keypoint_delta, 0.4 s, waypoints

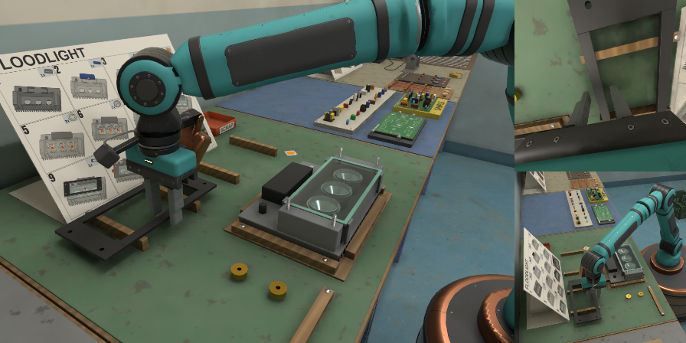R -143 355 512, 0 100 0, -85 0 52, 36. Camera 388, 2 47 88, 100 -4 0

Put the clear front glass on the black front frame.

R526434504499499501499499501
